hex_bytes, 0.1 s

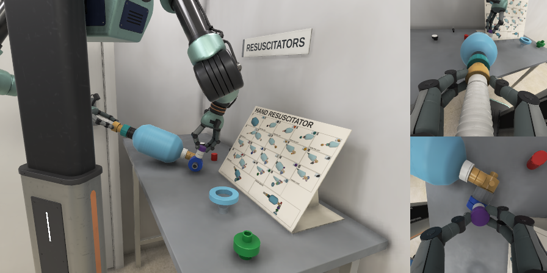R 1 289 944, -31 94 10, 87 24 43, 20, tips 0 -18 143, 12 19 146, -12 19 145. L -373 243 1037, 88 46 -9, -5 -12 -99, 32, tips 0 25 144, 12 -25 146, -12 -24 145. Base. Camera 396, 1 25 97, 100 -4 0

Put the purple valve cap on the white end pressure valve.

802801811800800800F4280072F8AB8008B086F8008B1863800800800800800800DD9800800800800800800800800800800800800
